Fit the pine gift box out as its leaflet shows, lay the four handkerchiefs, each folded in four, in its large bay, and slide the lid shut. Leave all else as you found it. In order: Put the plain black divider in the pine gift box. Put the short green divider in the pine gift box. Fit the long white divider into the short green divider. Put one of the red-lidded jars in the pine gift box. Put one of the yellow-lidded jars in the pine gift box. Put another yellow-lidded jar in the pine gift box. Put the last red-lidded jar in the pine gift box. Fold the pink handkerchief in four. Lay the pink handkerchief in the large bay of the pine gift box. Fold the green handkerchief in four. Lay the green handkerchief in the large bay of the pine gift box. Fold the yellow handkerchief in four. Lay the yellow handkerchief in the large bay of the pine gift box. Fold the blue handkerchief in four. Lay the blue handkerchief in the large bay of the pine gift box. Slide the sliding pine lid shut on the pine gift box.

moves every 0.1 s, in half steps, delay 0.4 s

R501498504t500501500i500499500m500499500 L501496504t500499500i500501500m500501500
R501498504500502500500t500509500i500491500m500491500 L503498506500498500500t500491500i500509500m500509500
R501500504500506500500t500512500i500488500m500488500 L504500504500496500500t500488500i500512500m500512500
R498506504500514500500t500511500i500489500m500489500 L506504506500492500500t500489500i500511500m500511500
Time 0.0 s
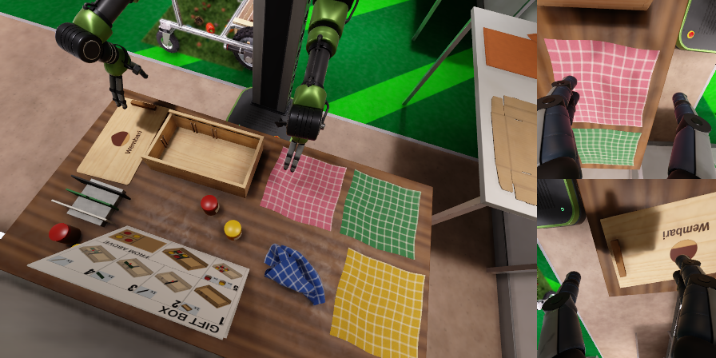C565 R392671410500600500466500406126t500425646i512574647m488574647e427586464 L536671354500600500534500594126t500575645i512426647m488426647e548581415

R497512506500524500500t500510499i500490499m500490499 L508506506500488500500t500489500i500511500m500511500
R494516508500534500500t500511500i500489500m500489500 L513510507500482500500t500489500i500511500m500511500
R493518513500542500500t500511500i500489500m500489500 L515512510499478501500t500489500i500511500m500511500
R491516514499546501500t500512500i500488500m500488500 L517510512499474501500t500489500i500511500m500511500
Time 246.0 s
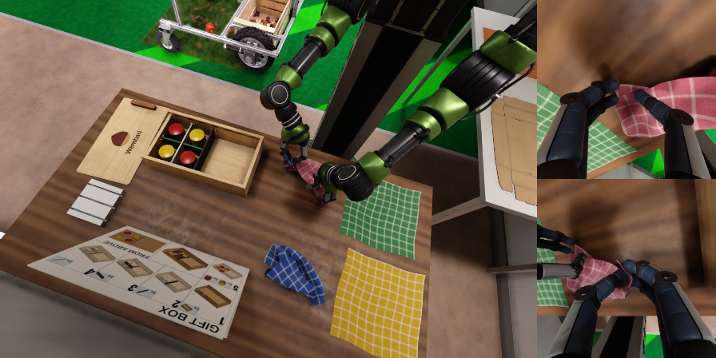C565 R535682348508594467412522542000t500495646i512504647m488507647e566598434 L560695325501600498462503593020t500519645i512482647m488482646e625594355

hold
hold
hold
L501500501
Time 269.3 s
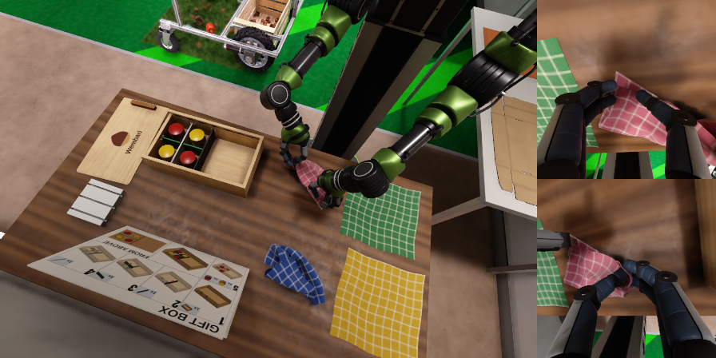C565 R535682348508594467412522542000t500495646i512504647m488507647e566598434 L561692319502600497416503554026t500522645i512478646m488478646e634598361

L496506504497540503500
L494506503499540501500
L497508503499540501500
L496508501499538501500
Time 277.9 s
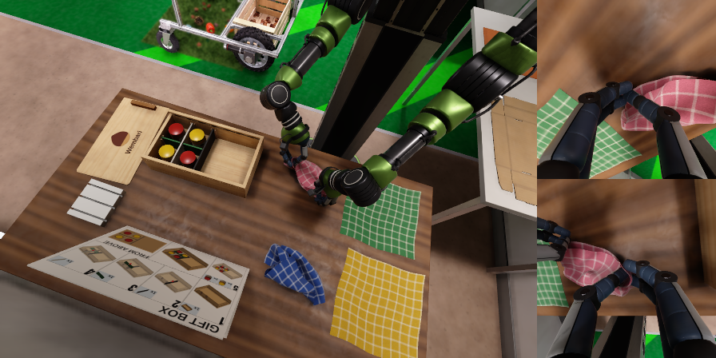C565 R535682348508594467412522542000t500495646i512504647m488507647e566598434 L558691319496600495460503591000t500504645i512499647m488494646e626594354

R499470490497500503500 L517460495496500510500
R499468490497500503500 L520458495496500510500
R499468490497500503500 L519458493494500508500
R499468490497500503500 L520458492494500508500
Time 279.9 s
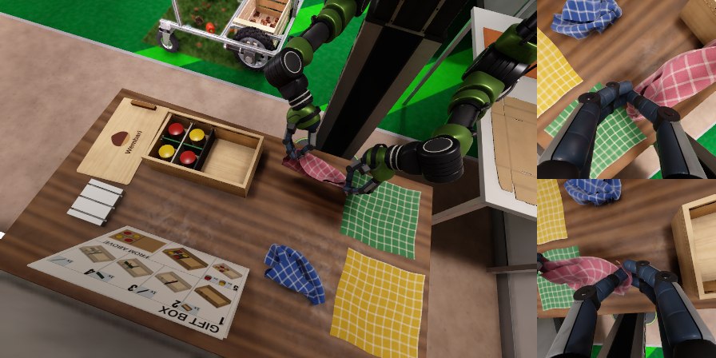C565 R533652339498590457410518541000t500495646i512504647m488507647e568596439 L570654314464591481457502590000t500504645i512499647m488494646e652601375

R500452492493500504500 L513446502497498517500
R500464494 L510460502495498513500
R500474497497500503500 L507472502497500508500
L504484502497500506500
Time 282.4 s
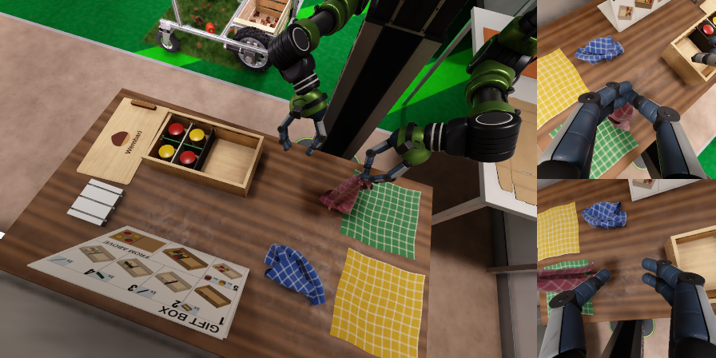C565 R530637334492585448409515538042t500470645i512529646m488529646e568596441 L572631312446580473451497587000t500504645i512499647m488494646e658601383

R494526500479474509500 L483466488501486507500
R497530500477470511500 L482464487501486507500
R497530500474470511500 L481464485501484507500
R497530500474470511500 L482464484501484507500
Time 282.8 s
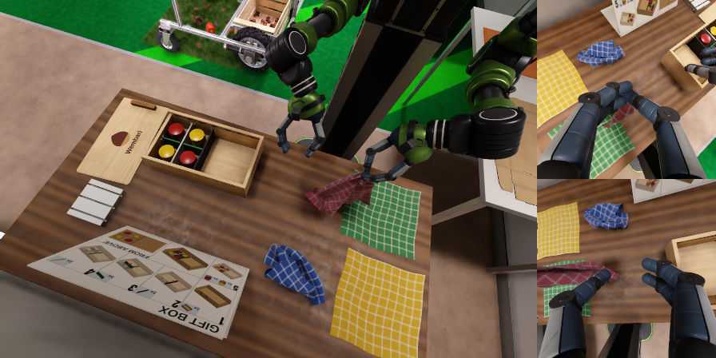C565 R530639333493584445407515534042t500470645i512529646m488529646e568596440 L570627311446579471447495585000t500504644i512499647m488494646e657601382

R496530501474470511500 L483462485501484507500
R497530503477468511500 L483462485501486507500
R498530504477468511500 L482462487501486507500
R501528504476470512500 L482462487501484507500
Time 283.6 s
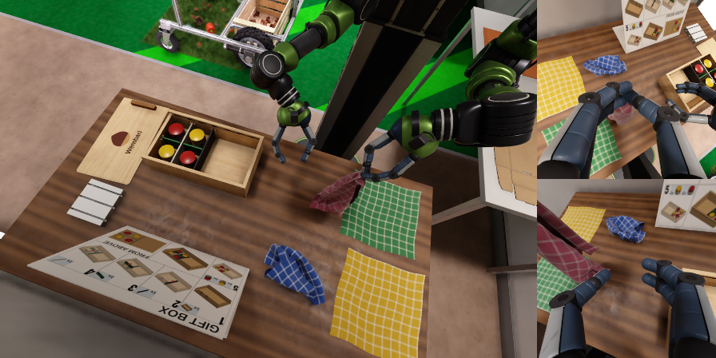C565 R529648333507565425400507497042t500470645i512529646m488529646e569598433 L564616306446575463434489574000t500504644i512499647m488494646e655601379

R508522512466482510500 L485466493500486506500
R510522513466482510500 L485464493500486506500
R511522514466482510500 L485466493501484507500
R510520513467482512500 L485466493501484507500
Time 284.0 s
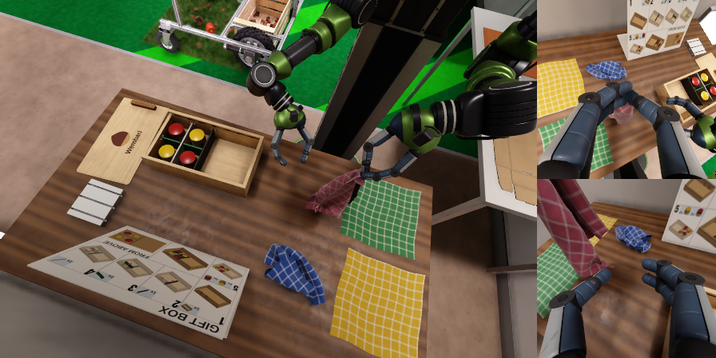C565 R529653334514552416402499483042t500470645i512529646m488529646e568598430 L561610304447574458428487568000t500504644i512499647m488494646e654601378

R510518513469482511500 L486468494500486506500
R508516512473484509500 L489470494500488506500
R505512509479488507500 L492478497
R506508506487492504500 L494486500500494503500
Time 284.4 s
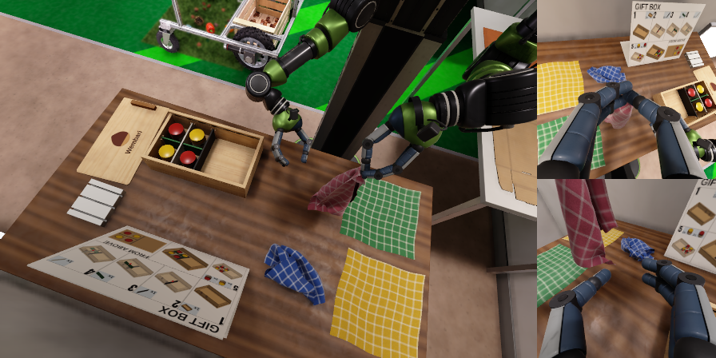C565 R531656335521535409404488474042t500470645i512529646m488529646e567599427 L558604302449572454423484561000t500504644i512499647m488494646e653601376

R504504504
R503500503497498503500
hold
L501498501
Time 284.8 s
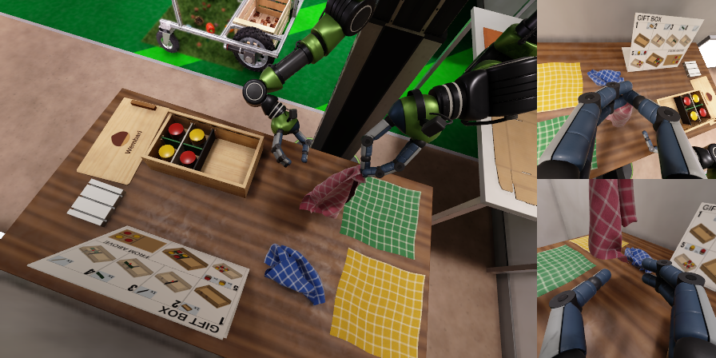C565 R532658337527522406408479468042t500470645i512529646m488529646e564600424 L556600301450571451419482556000t500504644i512499647m488494646e651601375

R501500501500500500500
hold
hold
hold
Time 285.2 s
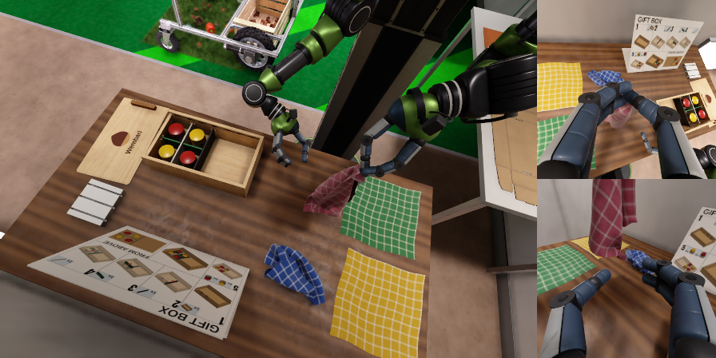C565 R532659337528521406408477467042t500470645i512529646m488529646e563600424 L555599301450571450419482555000t500503644i512499647m488494646e651601375

hold
hold
R501498501
hold
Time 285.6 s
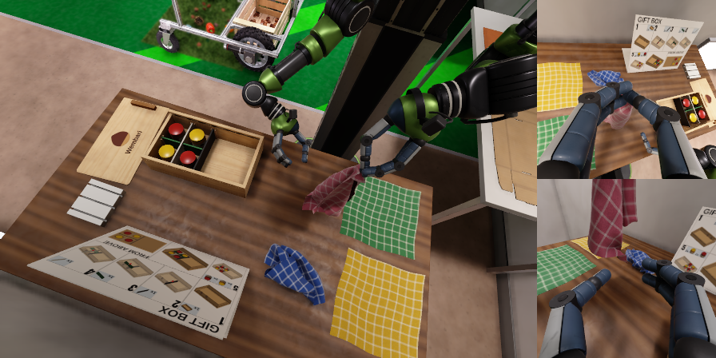C565 R532659337528521406408478467042t500470645i512529646m488529646e563600424 L555599300450571450419482555000t500503644i512499647m488494646e651601375

hold
hold
hold
hold
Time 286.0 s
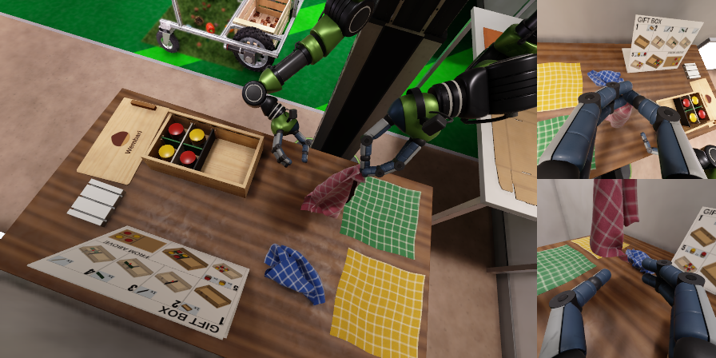C565 R532659337528521406408478467042t500470645i512529646m488529646e563600424 L555599300450571450419482555000t500503644i512499647m488494646e651601375

hold
hold
hold
hold
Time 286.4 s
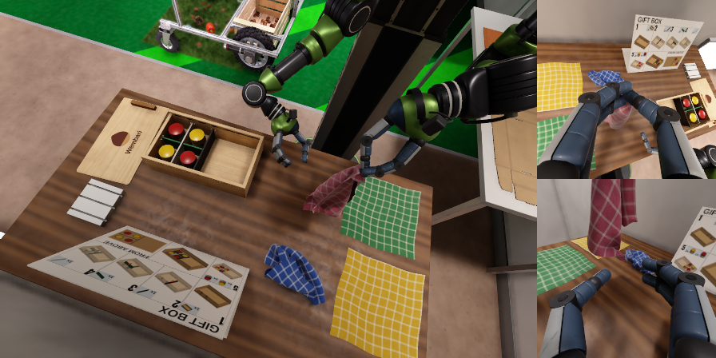C565 R532659337528521406408478467042t500470645i512529646m488529646e563600424 L555599300450571450419482555000t500503644i512499647m488494646e651601375

hold
hold
hold
hold
hold
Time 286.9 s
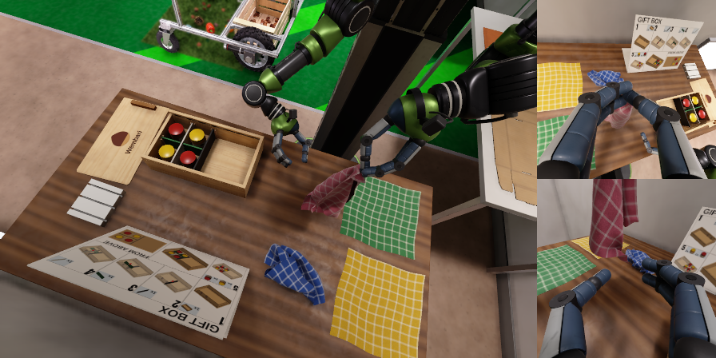C565 R532659337528521406408478467042t500470645i512529646m488529646e563600424 L555599300450571450419482555000t500503644i512499647m488494646e651601375

hold
R500498500503500500500t500501500
R496496496507502499500t500504500i500497500m500498500
R492494488516506496500t500502500
R486492483523510492500t500503500m500498500
R484488477531514489500t500508498i500493499m500493499
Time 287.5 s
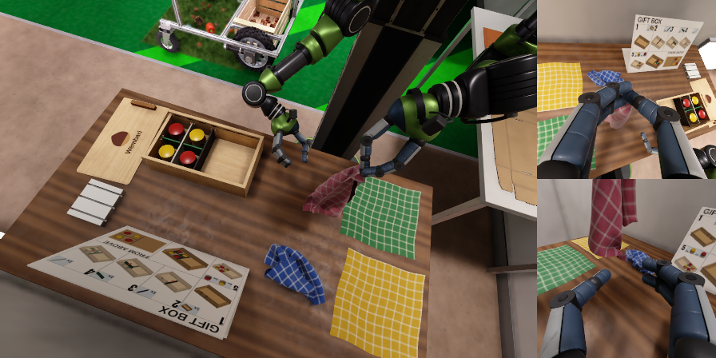C565 R532659337528521406408478467042t500470645i512529646m488529646e563600424 L555599300450571450419482555000t500503644i512499647m488494646e651601375

R481486471537514490500t500501500i500499500m500500501
R478484468540516490500t500506499i500495499m500496500
R477484467541516488500t500497502i500502501m500501501
R477484467541518488500t500498501
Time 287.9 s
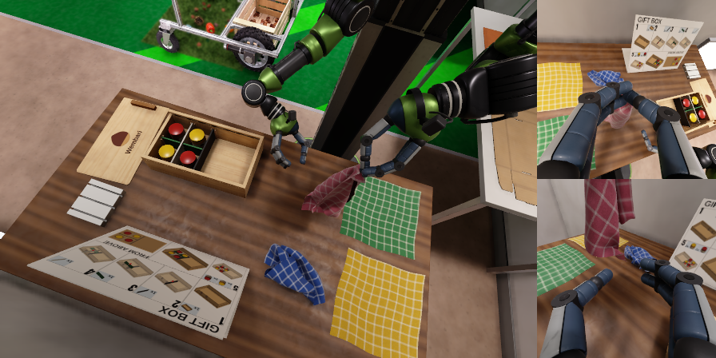C565 R531658335526527407407482468038t500472645i512526646m488527646e563600424 L555599300450571450419482555000t500503644i512499647m488494646e651601375

R477486467541518488500
R477486467541516488500i500501500
R475486465541516488500
R475484465543516487500
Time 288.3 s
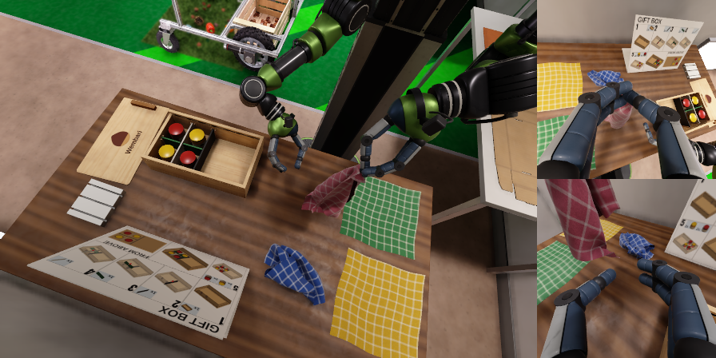C565 R527657330521546413404494474029t500477645i512523646m488524646e562600424 L555599300450571450419482555000t500503644i512499647m488494646e651601375

R478484466543518487500
R482486464543518487500
R487486463540518487500
R488486462540518487500
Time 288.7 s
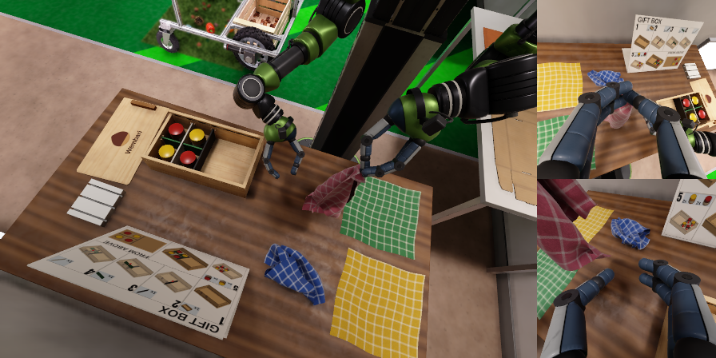C565 R523655324517564425402507483034t500474645i512525647m488525647e557601421 L555599300450571450419482555000t500503644i512499647m488494646e651601375

R492484460539520485500
R495484460539520485500
R498484458539522485500
R501484458539522485500
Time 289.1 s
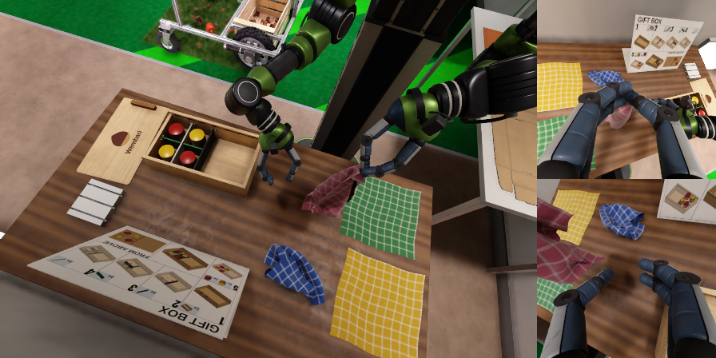C565 R519653319516579441401517496034t500474645i512525647m488525647e550601415 L555599300450571450419482555000t500503644i512499647m488494646e651601375

R501484458539522485500
R501484458537522484500
R501484458537522484500
R502484456537522484500
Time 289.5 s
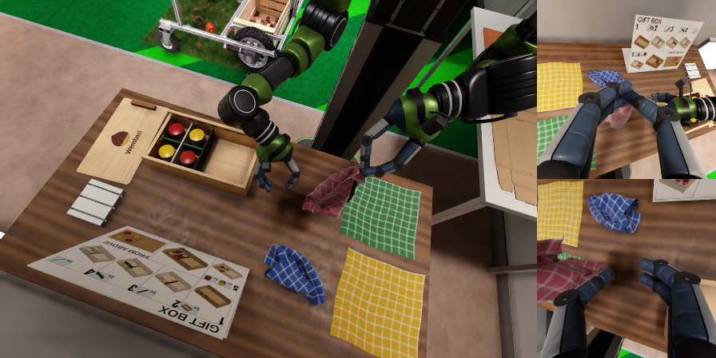C565 R518651312517589458404524512034t500474645i512525647m488525647e543601406 L555599300450571450419482555000t500503644i512499647m488494646e651601375

R504484458539522485500
R504484458539522485500
R504486460539522485500
R509486463539522485500
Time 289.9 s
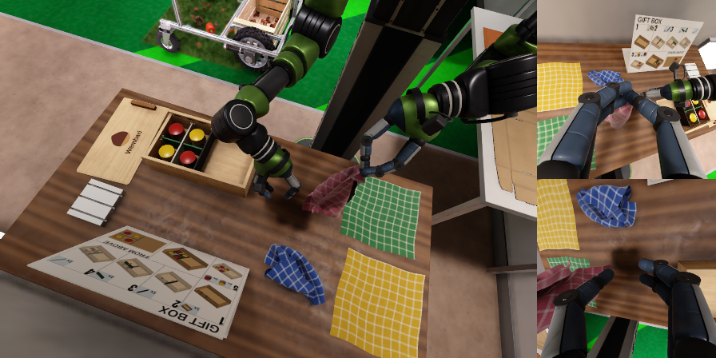C565 R518649305521595477409528530034t500474645i512525647m488525647e537598396 L555599300450571450419482555000t500503644i512499647m488494646e651601375

R515488466539520485500
R522490471539518485500
R528492474540516487500
R534492478541516488500
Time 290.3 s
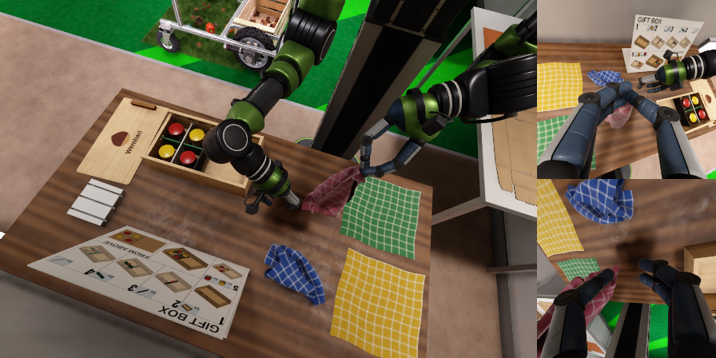C565 R518647298528596495416527547034t500474645i512525647m488525647e532594384 L555599300450571450419482555000t500503644i512499647m488494646e651601375

R540494481541516488500
R543496484541516488500
R544496486541514488500
R540496487538514488500
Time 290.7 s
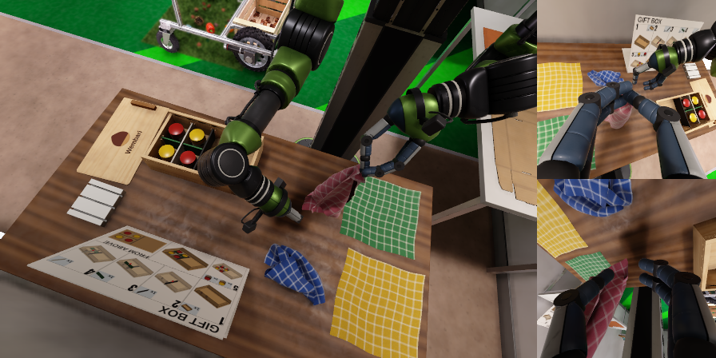C565 R521646293537592513424522562034t500474645i512525647m488525647e528588373 L555599300450571450419482555000t500503644i512499647m488494646e651601375

R536496488533512491500
R527496494524510494500
R518496496517506495500
R511498500 L503498503
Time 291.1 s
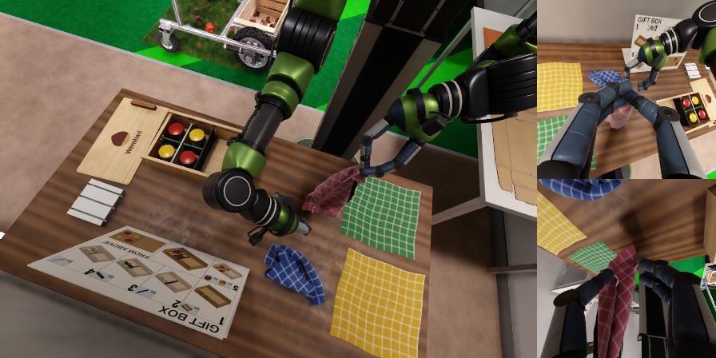C565 R528645290545584531431510572034t500474645i512525647m488525647e526582363 L555599300450571450419482555000t500503644i512499647m488494646e651601375

hold
hold
hold
R503498503
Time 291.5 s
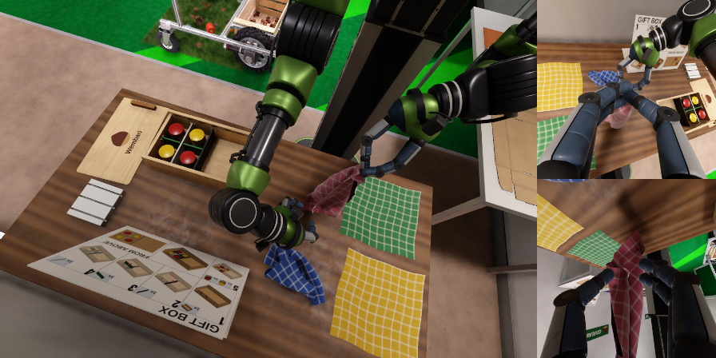C565 R533645289551575542436501577034t500474645i512525647m488525647e525575355 L555599300450571450419482555000t500503644i512499647m488494646e651601375

R504498504t500504499i500497499m500497499
R508498509t500502500i500498500m500498500
R514498512t500505499i500496499m500496499
R519500517t500499500i500501500m500501500
R524500519t500499500i500500501m500500501
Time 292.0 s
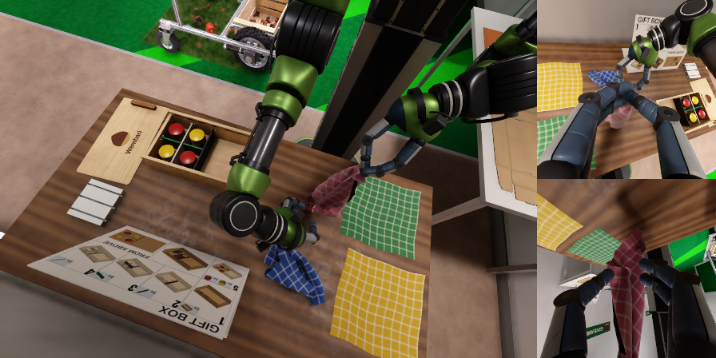C565 R533645289552574543437500577034t500474645i512525647m488525647e525574354 L556599300450571450419482555000t500503644i512499647m488494646e651601375

R525500520i500501501m500501501
R526502522499502501500
R525502523
R525500523
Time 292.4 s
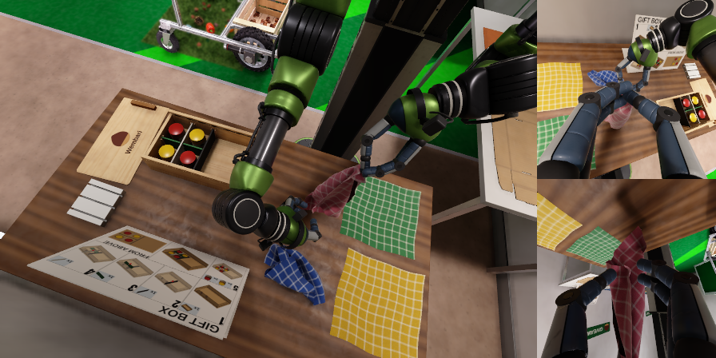C565 R535645290552574543436500577027t500478645i512522646m488522646e526577356 L555599300450571450419482555000t500503644i512499647m488494646e651601375

R522500520
R519500517
R514500512
R511500509
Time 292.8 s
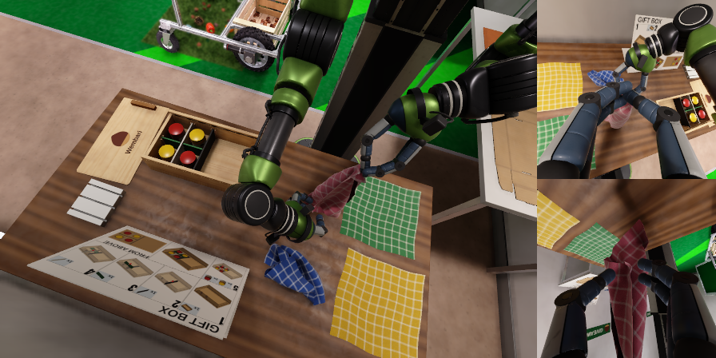C565 R539645293552575542437500578030t500476645i512523647m488523647e530582362 L556599300450571450419482555000t500503644i512499647m488494646e651601375

hold
hold
hold
Rt500503501i500495500m500495500
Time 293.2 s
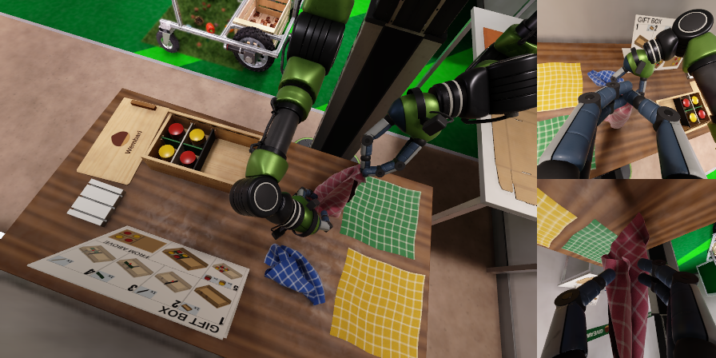C565 R542646296552575542437500578030t500476645i512523647m488523647e532585366 L556599300450571450419482555000t500503644i512499647m488494646e651601375

Rt500504501m500494500
Ri500494500m500494500
Rt500506500i500494500m500494500
Rt500506500i500494500m500494500
Rt500506500i500494500m500494500
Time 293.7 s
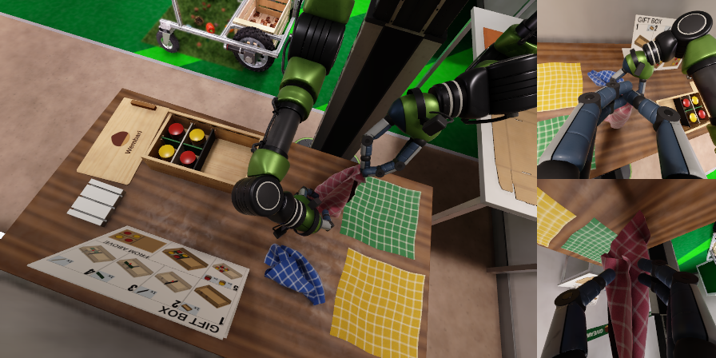C565 R543646296552575542437500578029t500476645i512523647m488523647e532586366 L556599300450571450419482555000t500503644i512499647m488494646e651601375

Rt500506500i500494500m500494500
Rt500506500i500494500m500494500
Rt500506500i500494500m500494500
Rt500506500i500494500m500494500
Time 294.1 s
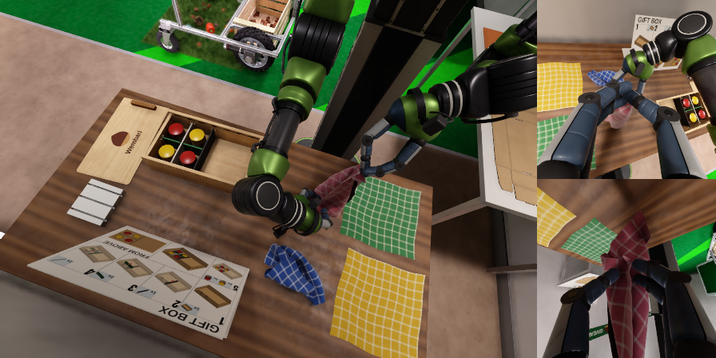C565 R543646296552575542437500578015t500483646i512515647m488515647e532586366 L556599300450571450419482555000t500503644i512499647m488494646e651601375

Rt500506499i500494499m500494499
Rt500506499i500494499m500493499
Rt500502499i500499499m500498499
Rt500507496i500494497m500494497
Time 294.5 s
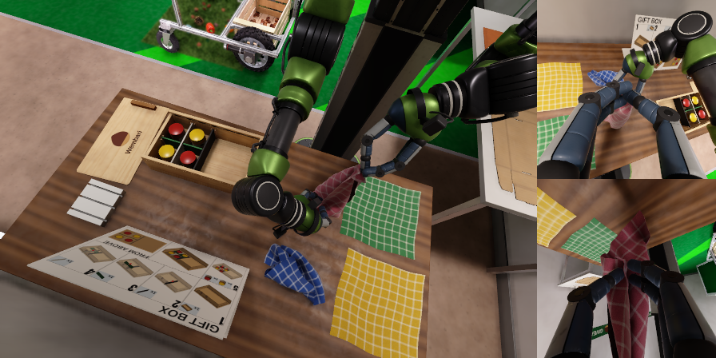C565 R543646296552575542437500578002t500490646i512509647m488508647e532586366 L556599300450571450419482555000t500503644i512499647m488494646e651601375

Rt500513493i500490495m500489495
Rt500517491i500487494m500486493
Rt500516492m500487494
hold
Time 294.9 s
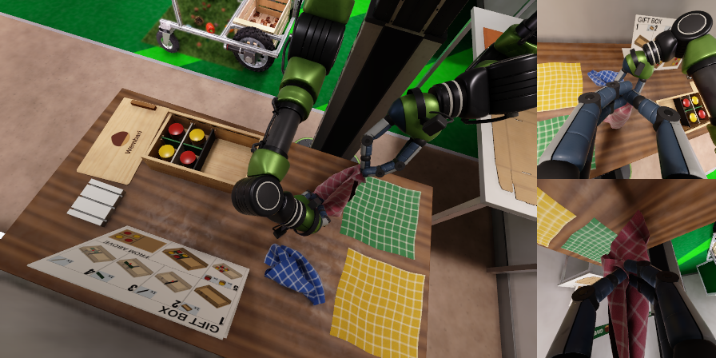C565 R543646296552575542437500578000t500493646i512505647m488505648e532586366 L556599300450571450419482555000t500503644i512499647m488494646e651601375

hold
hold
hold
hold
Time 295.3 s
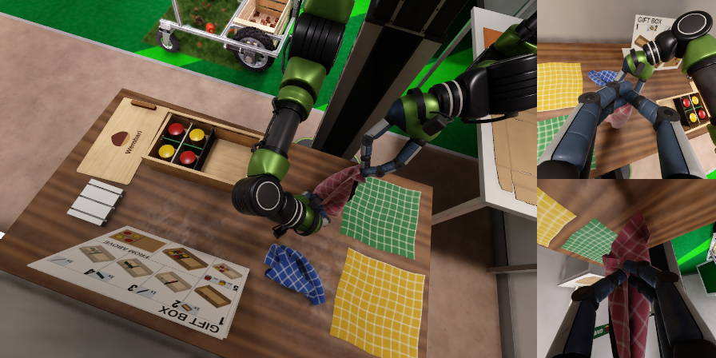C565 R543646296552575542437500578000t500494645i512504646m488504647e532586366 L556599300450571450419482555000t500503644i512499647m488494646e651601375

hold
hold
hold
hold
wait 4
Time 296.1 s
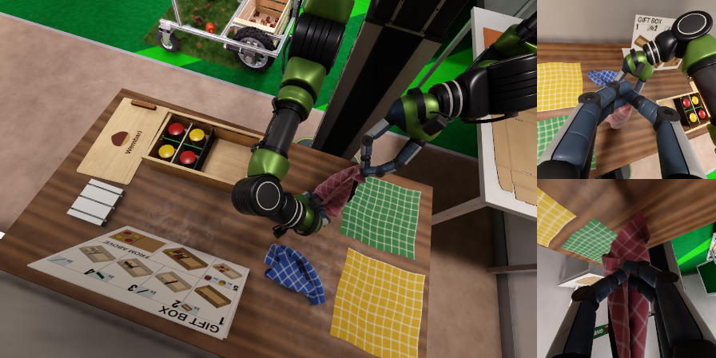C565 R543646296552575542437500578000t500494645i512504646m488504647e532586366 L556599300450571450419482555000t500503644i512499647m488494646e651601375

hold
R497496506500502503500 L503500503501500499500
R493496510498502504500 L504502507503498497500
R485494519497506508500 L508506512504498493500
R478492526495510513500 L512510516507496490500
R471488536494512517500 L516516520512496486500
R464486540492514521500 L518518524513496485500
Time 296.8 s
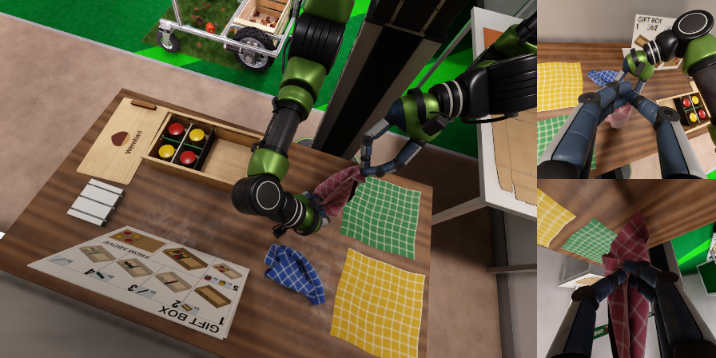C565 R542646296552575541438500578000t500494645i512504646m488504647e532586366 L556600300450571450419482555000t500503644i512499647m488494646e651601375

R462486544492516524500 L519520526513496482500
R462486544492516524500 L519520526513496482500
R465486547492516524500 L519522526516496482500
R470484550494514522500 L518524527515496483500
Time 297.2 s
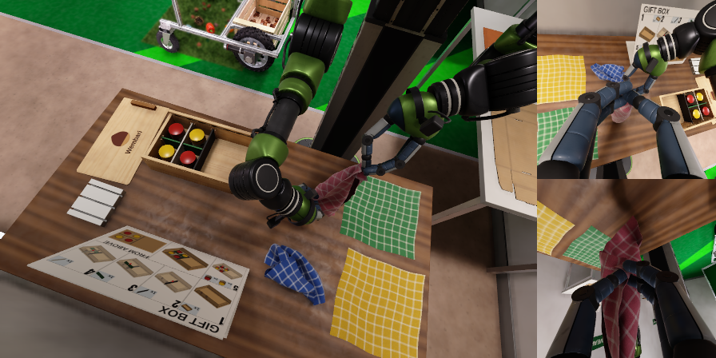C565 R538644300548580536442498581000t500494645i512504646m488504647e533590373 L558602303456576453416484553000t500504644i512499647m488494646e651601375

R476484553495514521500 L516526529515496483500
R480484558495514518500 L518528530515496483500
R484484559495514518500 L516530532516496485500
R487484559495514518500 L515530530516496485500
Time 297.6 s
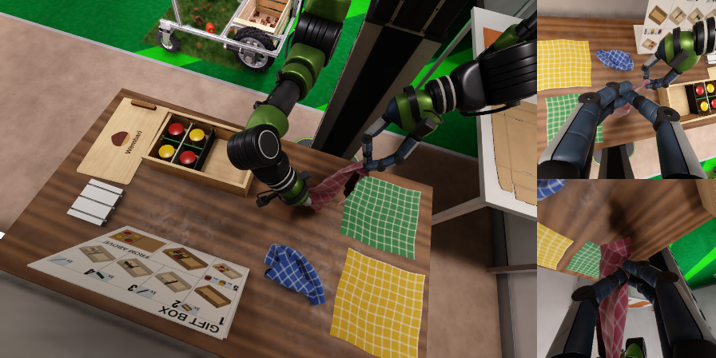C565 R532642307540587528450494587000t500495645i512504646m488504647e536595384 L561606307465584459414488550000t500504644i512499647m488494646e651601375

R486484558495514518500 L513530531516498485500
R486486558495512518500 L513530531516498485500
R487486559497512520500 L513530531516498485500
R489486558497512520500 L513530531516496485500
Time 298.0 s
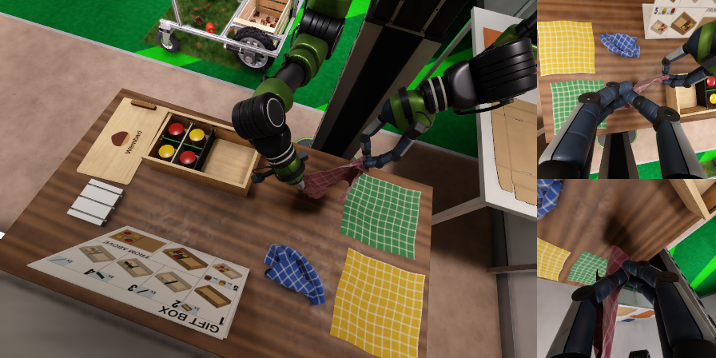C565 R528640316532592523458492591000t500495645i512504646m488504647e540599395 L563611312474590465412492547000t500504644i512499647m488494646e651601375

R493484559498512518500 L513530534517496483500
R496484559498512516500 L513530537519496485500
R500484561498512516500 L513530540520498486500
R503486561500510514500 L512532541523498486500
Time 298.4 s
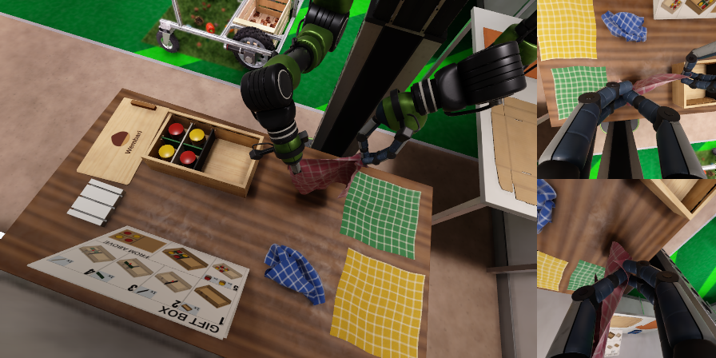C565 R525638326523596518466490594000t500495645i512504646m488504647e545601406 L566616317482595473411496545000t500504644i512499647m488494646e651601375

R506486561500510514500 L512532544523498486500
R506486561500508514500 L512530544523498486500
R506486561500510514500 L510530546523498486500
R506486558500508514500 L512530544524498488500
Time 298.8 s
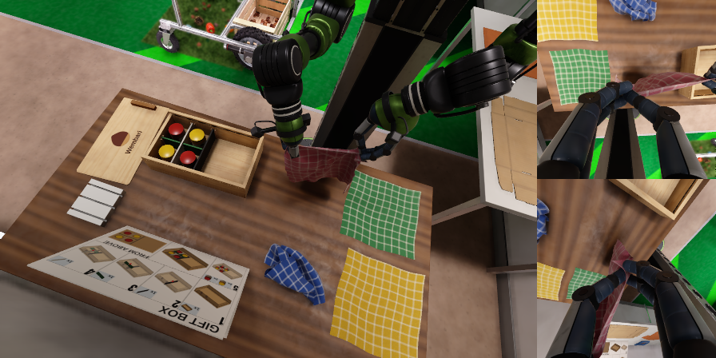C565 R524635335515598515474489596000t500495645i512504646m488504647e550601416 L568621323491598483410499543000t500504644i512499647m488494646e650601375

R506486555500508511500 L510528540522496488500
R504488548500508511500 L509526536520498489500
R503490538 L508520528516498490500
R501494527501504507500 L507514519
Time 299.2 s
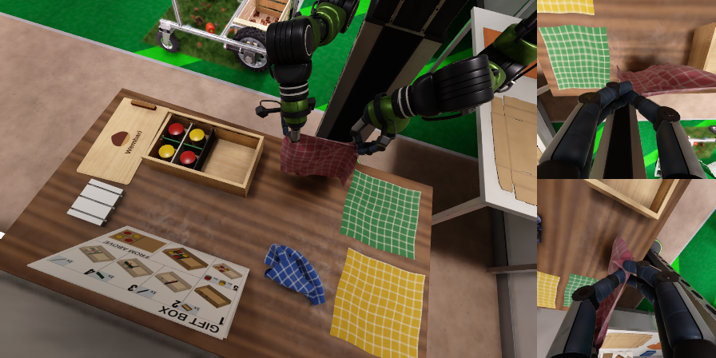C565 R525633345508599514480488597000t500495645i512504646m488504647e556601426 L569627331499600497409500542000t500504645i512499647m488495646e650601375

R501496516 L504506510
hold
hold
Lt500495498i500503497m500502499
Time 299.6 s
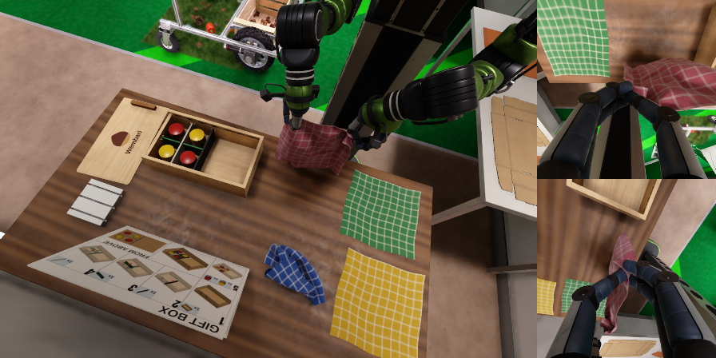C565 R526631352503599514485487598000t500495645i512504646m488504647e560599434 L571631336505600508409501541000t500503644i512499647m488497645e650601375

hold
Lt500494497i500504497m500503499
Lt500492496i500506497m500505498
Lt500497499i500503499m500501500
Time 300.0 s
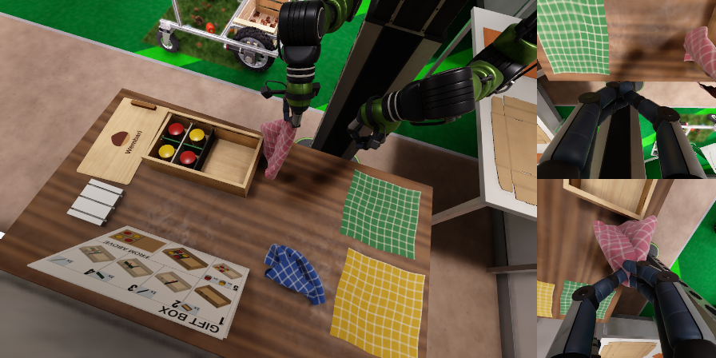C565 R525631353502599514486486598000t500495645i512504646m488504647e561598436 L571632337505599509409501540000t500503644i512499647m488497645e650601375

Lt500501500i500500499m500499500
hold
hold
Lt500499500m500501500
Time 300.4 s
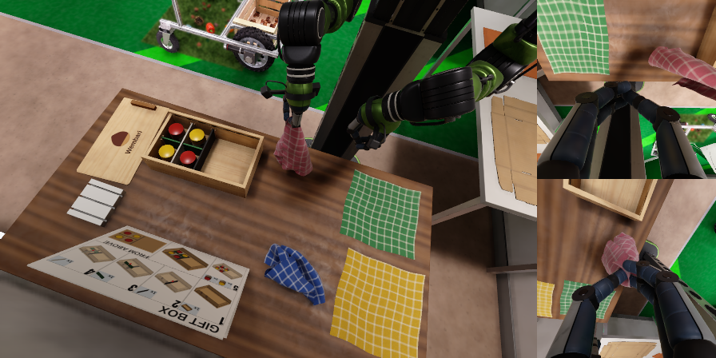C565 R525631353502599514485486598000t500495645i512504646m488504647e561598436 L571632337505599509409501540000t500503644i512497646m488496646e650601375

hold
hold
hold
Lt500499499
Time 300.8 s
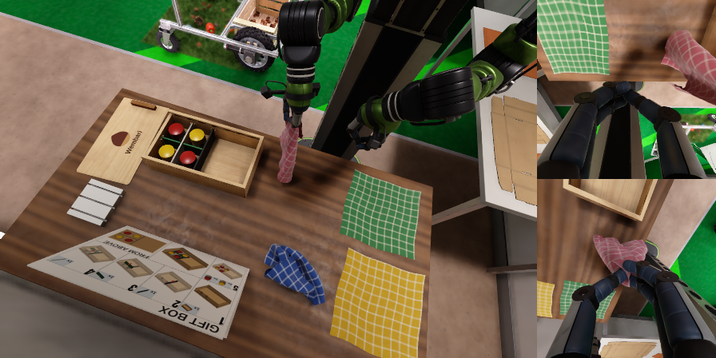C565 R525631353502599514485486598000t500495645i512504646m488504647e561599436 L571632337505599509409501540000t500504644i512496646m488494646e650601375

hold
hold
hold
hold
